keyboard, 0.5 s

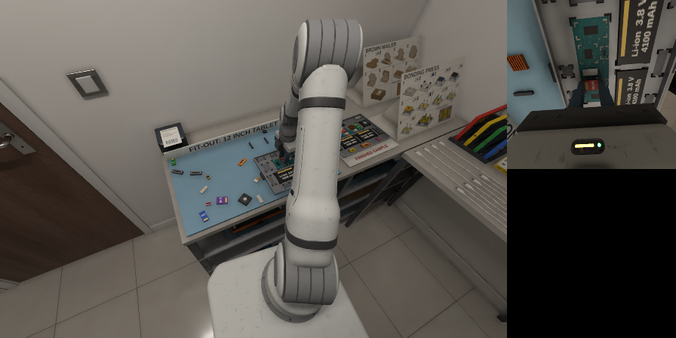R 131 665 589, 0 100 0, 42 0 -91, 25. Base. Head -17 52. Camera 697, 0 78 62, 100 0 0

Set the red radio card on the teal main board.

> r9 s1 z15
